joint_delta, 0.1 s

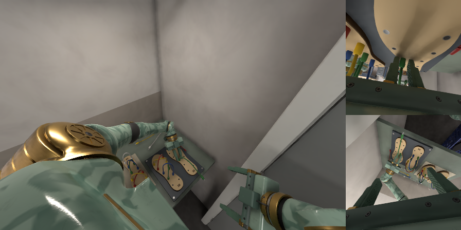R joints 75 32 -90 134 71 -68 7, 311 37 305, 18 63 -76, -83 -32 -46, 100. L joints 36 41 -53 49 -103 93 32, 396 318 34, -18 -65 -74, 96 -27 -1, 19. Torso joints 462. Base. Head 46 39. Camera 92 62 707, 54 56 -63, 72 -70 0

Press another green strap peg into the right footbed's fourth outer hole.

R500500500499500501499500 L500501500499500500499507 B500500500
